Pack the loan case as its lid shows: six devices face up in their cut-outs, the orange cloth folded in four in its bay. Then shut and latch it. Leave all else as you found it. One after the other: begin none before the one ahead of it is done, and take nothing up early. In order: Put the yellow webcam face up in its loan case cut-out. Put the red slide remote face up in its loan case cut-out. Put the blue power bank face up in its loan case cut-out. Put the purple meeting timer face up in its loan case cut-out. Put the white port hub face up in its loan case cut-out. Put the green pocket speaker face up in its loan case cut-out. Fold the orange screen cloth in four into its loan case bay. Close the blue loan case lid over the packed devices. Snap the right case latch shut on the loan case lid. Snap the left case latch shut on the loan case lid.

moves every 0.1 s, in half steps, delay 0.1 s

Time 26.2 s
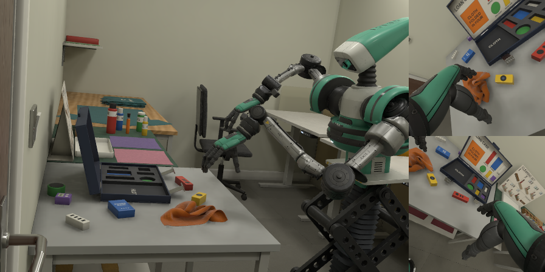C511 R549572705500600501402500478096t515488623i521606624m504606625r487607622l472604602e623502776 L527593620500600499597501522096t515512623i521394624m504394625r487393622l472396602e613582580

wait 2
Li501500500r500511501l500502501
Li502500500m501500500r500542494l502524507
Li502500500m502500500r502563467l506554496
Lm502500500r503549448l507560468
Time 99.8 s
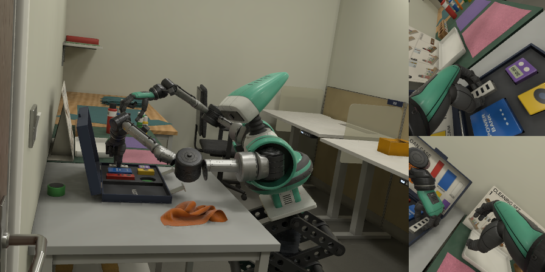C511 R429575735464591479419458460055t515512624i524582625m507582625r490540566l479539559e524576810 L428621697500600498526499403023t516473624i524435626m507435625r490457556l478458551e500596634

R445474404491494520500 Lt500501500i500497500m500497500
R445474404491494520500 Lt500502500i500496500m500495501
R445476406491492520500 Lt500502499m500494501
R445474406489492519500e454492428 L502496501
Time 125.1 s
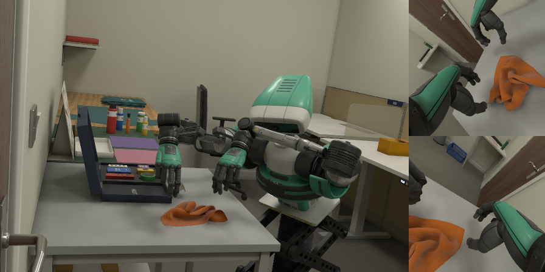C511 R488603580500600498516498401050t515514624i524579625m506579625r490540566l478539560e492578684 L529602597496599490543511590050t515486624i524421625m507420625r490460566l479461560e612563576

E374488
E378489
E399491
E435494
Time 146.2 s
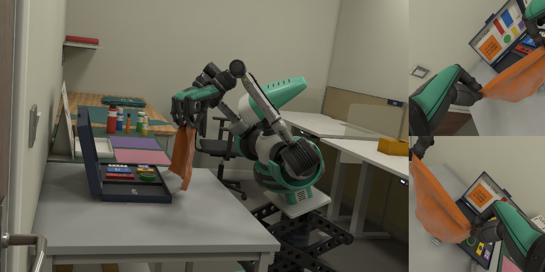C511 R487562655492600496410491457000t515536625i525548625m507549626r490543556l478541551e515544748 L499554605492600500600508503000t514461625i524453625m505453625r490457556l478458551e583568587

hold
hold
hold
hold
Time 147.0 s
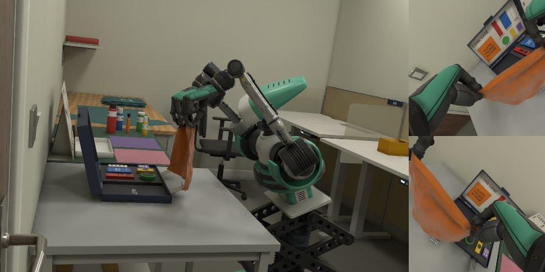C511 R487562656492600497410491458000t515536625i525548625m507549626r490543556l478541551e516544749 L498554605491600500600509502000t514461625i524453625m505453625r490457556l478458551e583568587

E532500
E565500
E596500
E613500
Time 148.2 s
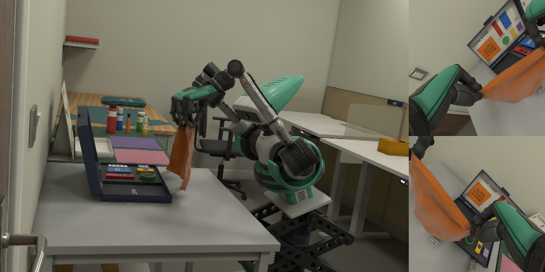C511 R487562656492600497410491458000t515536625i525548625m507549626r490543556l478541551e516544749 L498554605491600500600508502000t514461625i524453625m505453625r490457556l478458551e583568587

hold
hold
hold
hold
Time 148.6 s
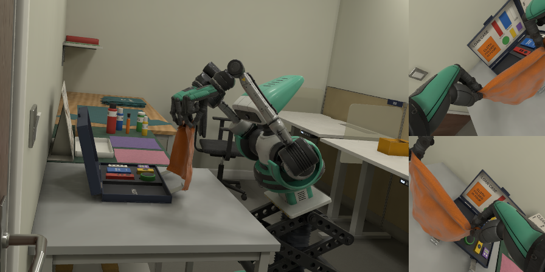C511 R487562656492600497410491458000t515536625i525548625m507549626r490543556l478541551e516544749 L498554605492600500600508502000t514461625i524453625m505453625r490457556l478458551e583568587

hold
hold
hold
hold
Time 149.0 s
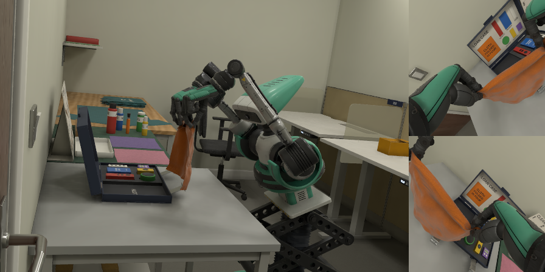C511 R487562656492600497410491458000t515536625i525548625m507549626r490543556l478541551e516544749 L498554605492600500600508502000t514461625i524453625m505453625r490457556l478458551e583568587

hold
R478518500500498500500 L480496504500498500500
R456536499 L459496507
R436548500500498500500 L440508509499498502500
R431548500497498501500 L433520506
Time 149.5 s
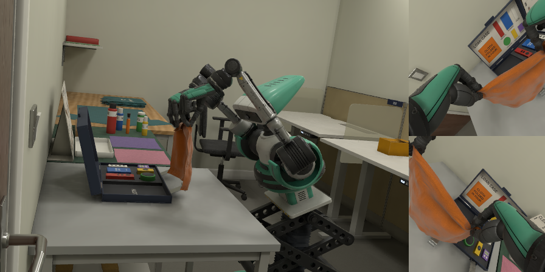C511 R483566655492600497410492457000t515536625i525548625m507549626r490543556l478541551e514546749 L494554606492600500600508503000t514461625i524453625m505453625r490457556l478458551e579567589

R433548497496498503500 L432534499500498504500
R436550494497500505500e484526501 L432544494499498506500
R445556485496500509500e487522498 L436554485500500509500
R457560479495500511500 L443560475499500511500
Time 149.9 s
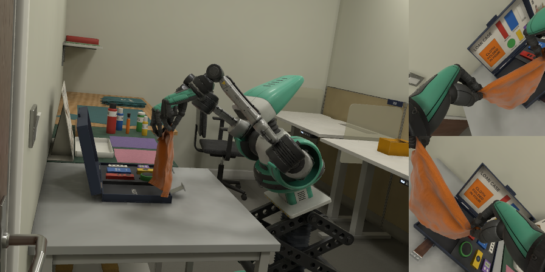C511 R468576655491599495411490456000t515536625i525548625m507549626r490543556l478541551e510553750 L480560606489599500599511504000t514461625i524453625m505453625r490457556l478458551e572568591

R460560477495500511500 L445564472501500512500
R459558478496500509500 L442562473499500511500e495524496
R454556480495500506500 L440560476500500509500e488518501
R451554481495500506500 L437558479500500509500
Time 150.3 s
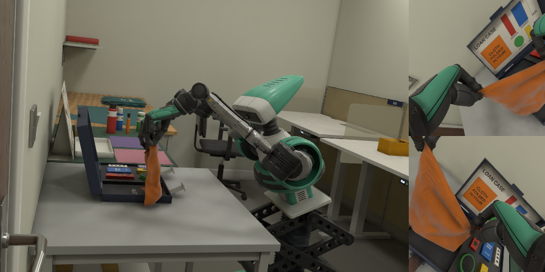C511 R459588650484598493412482456000t515536625i525548625m507549626r490543556l478541551e507558748 L467573600483598499598517504000t514461625i524453625m505453625r490457556l478458551e571574590

R449552482497500507500 L436558481
R449552482497500505500 L436560481499500506500
R449552482497500505500 L434560480498500508500
R449552482495502506500 L434560480500500509500
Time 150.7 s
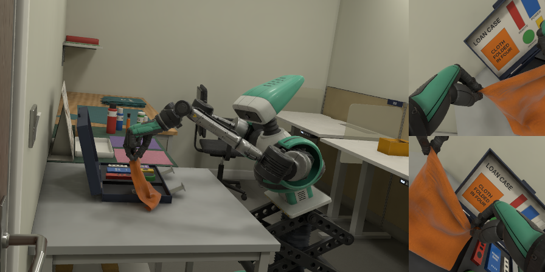C511 R448600647480598491413478457000t515536625i525548625m507548626r490543556l478541551e505566743 L454586596478598499598522504000t514461625i524453624m505453625r490457556l478458551e565578592

R449552482497502507500 L436558481500500509500
R454548485497500507500 L446554483
R485532495e497512496 L491530496499500506500e507510494
R517512506496500505500e494490522 L544502510499498506500
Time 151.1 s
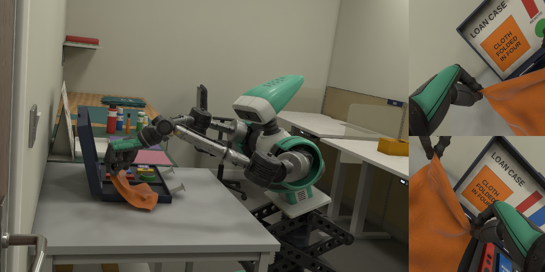C511 R437611643476596489413474457000t515536625i525548625m507548626r490543556l478541551e505574737 L441598592474597499596526503000t514461625i524453624m505453625r490457556l478458551e557583596

R538498509497500505500 L576486516499498506500
R540500510497500505500 L579488520499500506500
R535508510498500504500 L573504519
R531514508498500504500 L569518517501500503500
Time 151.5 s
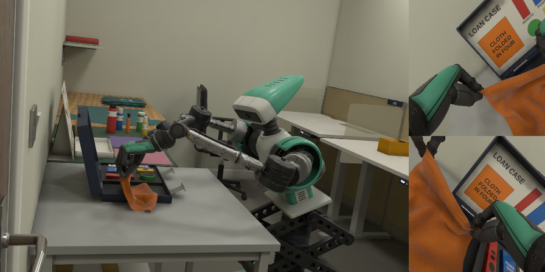C511 R442612644473595487415470458000t515536625i525548625m507548626r490543556l478541551e504571742 L452598594469595498595531504000t514461625i524453624m505453625r490457556l478458551e570584588

R531512508 L569528517
R531512508499500502500 L569532517501500503500
R529512509499500502500 L567536517
R527516508499500502500 L564538515501502503500
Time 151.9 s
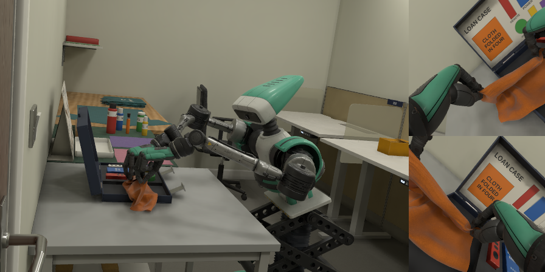C511 R448615646471594485415467458000t515536625i525548625m507548626r490543556l478541551e503571747 L466603598467594498594533504000t514461625i524453624m505453625r490457556l478458551e585587583

R525514508499500502500e499494511 L554540512
R523514507498500504500 L546540511501500503500
R520510505 L537540511
R518512504499500502500 L533542509501500503500
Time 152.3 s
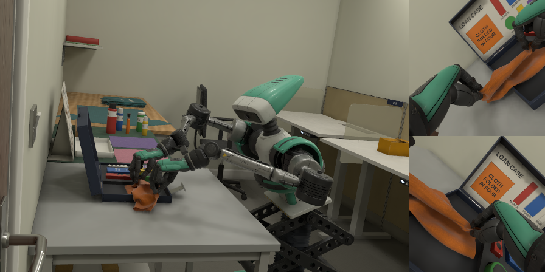C511 R453618647469594484416465458000t515536625i525548625m507548626r490543556l478541551e502570749 L477611601465594499593535504000t514461625i524453624m505453625r490457556l478458551e598589582

R515512505499500502500 L531542508
R515512505498500504500 L530542507499500502500
R510504502 L520526505
hold
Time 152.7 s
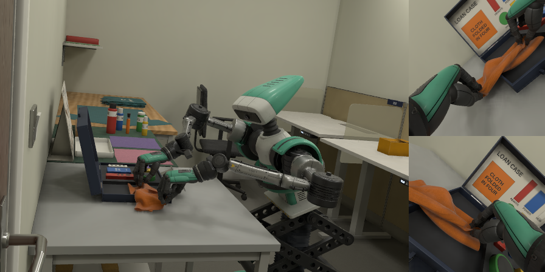C511 R457621648467593484417463459000t515536625i525548625m507548626r490543556l478541551e502571750 L484620603463593499593537504000t514461625i524453624m505453625r490457556l478458551e606590582

hold
R500500500
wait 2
L499498502
L497498501
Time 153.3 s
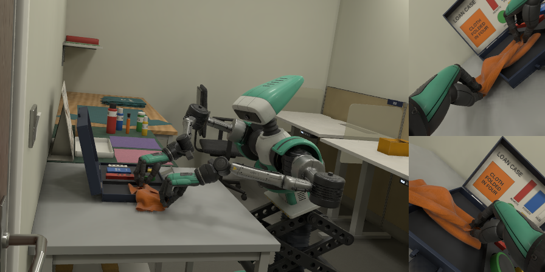C511 R457621648466593483417462459000t515536625i525548625m507548626r490543556l478541551e502571750 L485621603463593498593537504000t514461625i524453624m505453625r490457556l478458551e607590582

hold
hold
hold
R496474498 L488466497
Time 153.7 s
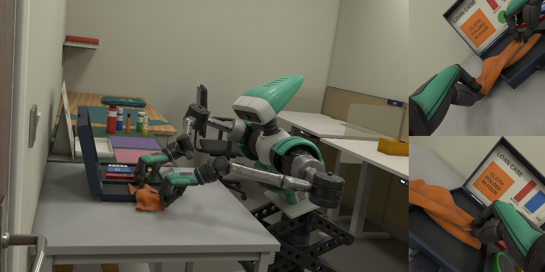C511 R457621648466593483417462459000t515536625i525548625m507548626r490543556l478541551e502571750 L485621603463593498593537504000t514461625i524453624m505453625r490457556l478458551e607590582

R492448498e506478501 L475430492
R488434497e509472500 L469410492
R490436498e510470498 L470412493
R489438495 L469414492499500502500e458484500
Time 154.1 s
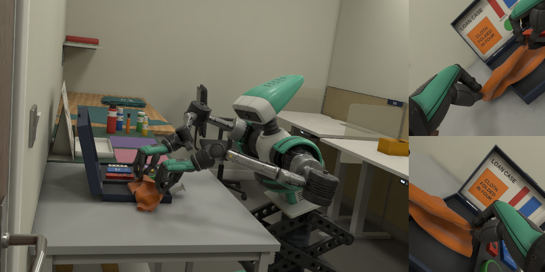C511 R455611647466593483417462459000t515536625i525548625m507548626r490543556l478541551e503568750 L480608601463593499593537504000t514461625i524453624m505453625r490457556l478458551e601589582

R485440495 L467416491
R481434493 L462412491
R480438495 L460420490
R477438493499500502500 L457420488499500502500
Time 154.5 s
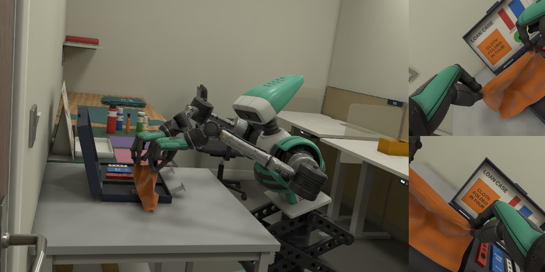C511 R452598646467593483417463459000t515536625i525548625m507548626r490543556l478541551e505563749 L472590599463593499593537504000t514461625i524453624m505453625r490457556l478458551e591585582

R471438491 L453422487
R469438492498500504500 L451422488500500504500e442468519
R467438491 L449422487
R465438490498500504500 L449424487
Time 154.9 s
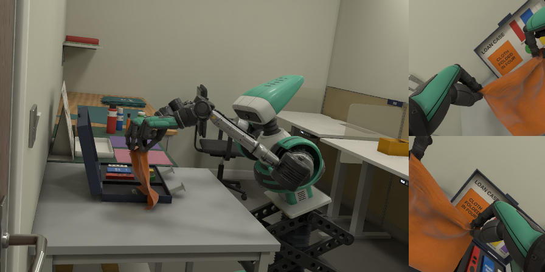C511 R446586644465592483417461459000t515536625i525548625m507548626r490543556l478541551e506561745 L462574597461592499592539503000t514462625i524453624m505453625r490457556l478458551e578580586

R466438488 L449424487498500504500
R465440490498500504500 L449426487
R467442491 L453430487
R478462494 L470454493
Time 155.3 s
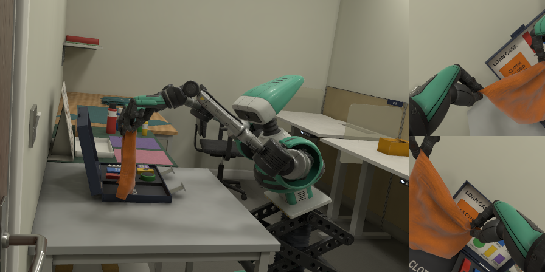C511 R439573642464592482418460459000t515536625i525548625m507548626r490543556l478541551e509560738 L452559594460592499592540503000t514462625i524453624m505453625r490457556l478458551e564572593

hold
L501498498501498503500
hold
L500500500499500502500
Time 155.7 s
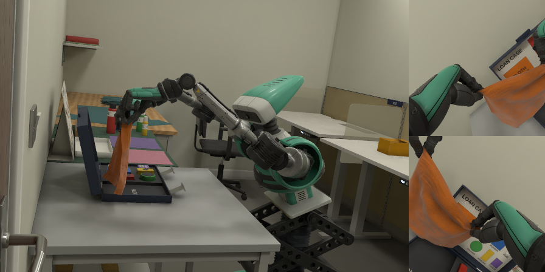C511 R437570642464591482418460459000t515536625i525548625m507548626r490543556l478541551e511560734 L449555593460591499591540504000t514462625i524453624m505453625r490457556l478458551e559568598

hold
hold
hold
hold
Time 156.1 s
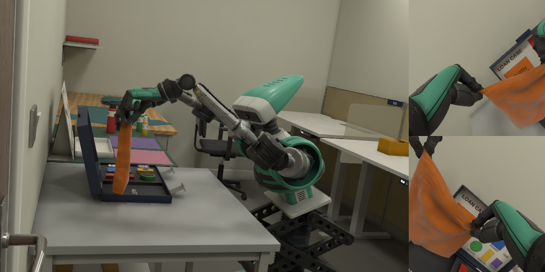C511 R437570642463591482418459459000t515536625i525548625m507548626r490543556l478541551e511560734 L449555593459591498591541503000t514462625i524453624m505453625r490457556l478458551e559569598

hold
hold
hold
hold
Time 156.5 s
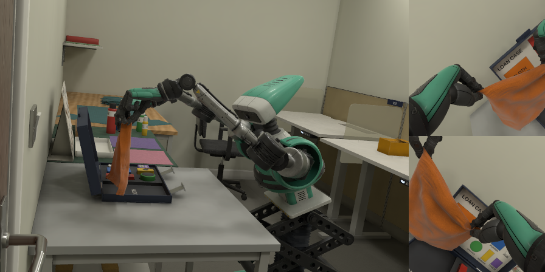C511 R437570642463591482418459459000t515536625i525548625m507548626r490543556l478541551e511560734 L449555593459591498591541503000t514462625i524453624m505453625r490457556l478458551e559569597

hold
hold
hold
hold
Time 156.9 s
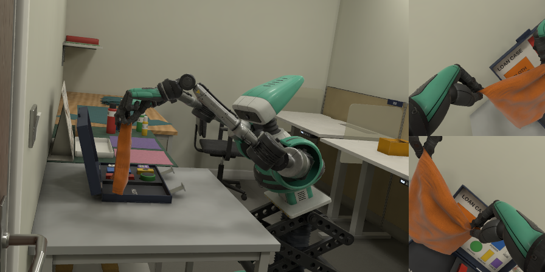C511 R437570642463591482418459459000t515536625i525548625m507548626r490543556l478541551e511560734 L449555593459591498591541503000t514462625i524453624m505453625r490457556l478458551e559569597

hold
hold
hold
hold
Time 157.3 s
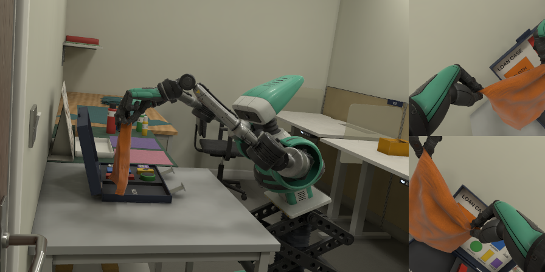C511 R437570642463591482418459459000t515536625i525548625m507548626r490543556l478541551e511560734 L449555593459591498591541503000t514462625i524453624m505453625r490457556l478458551e559569597

hold
hold
hold
hold
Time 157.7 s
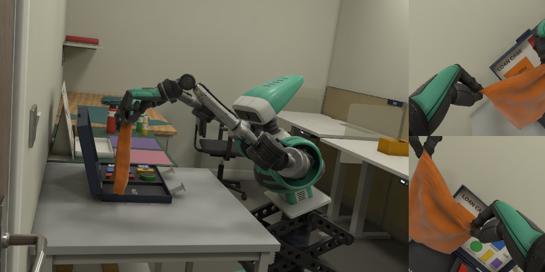C511 R437570642463591482418459459000t515536625i525548625m507548626r490543556l478541551e511560734 L449555593459591498591541503000t514462625i524453624m505453625r490457556l478458551e559569597

hold
hold
hold
R502502501e503492504 L504502500501500498500
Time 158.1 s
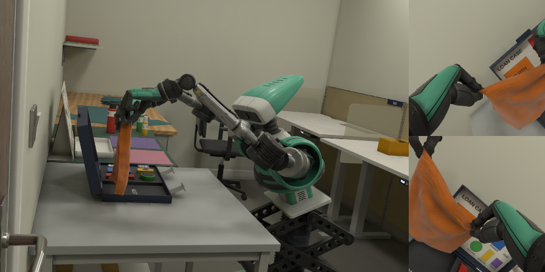C511 R437570642463591482418459459000t515536625i525548625m507548626r490543556l478541551e511560734 L449555593459591498591541503000t514462625i524453624m505453625r490457556l478458551e559569597

R513520500503500493500 L516520499502500492500
R527540499506500487500 L527542499501500485500
R535554501508500484500 L539554503500500482500
R537554506508500484500 L545554508500500482500e534516474
